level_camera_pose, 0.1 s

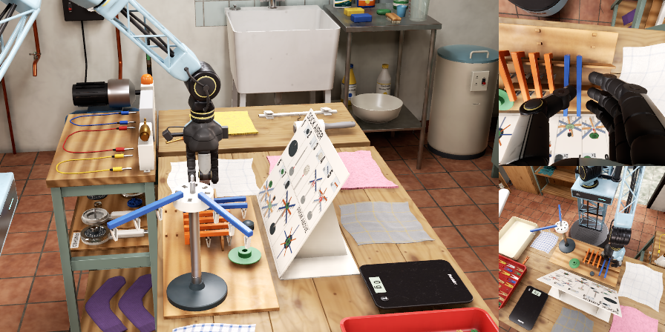R -123 799 1627, -1 100 4, -13 -5 99, 19, tips 0 -22 176, 30 20 178, 0 20 178, -30 20 178. Camera 1714, 0 42 91, 100 0 0
R469700657499600504487495599019t500500500i500500500m500500500r500500500

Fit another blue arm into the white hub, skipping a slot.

R470703657499600505486495599019r500499500
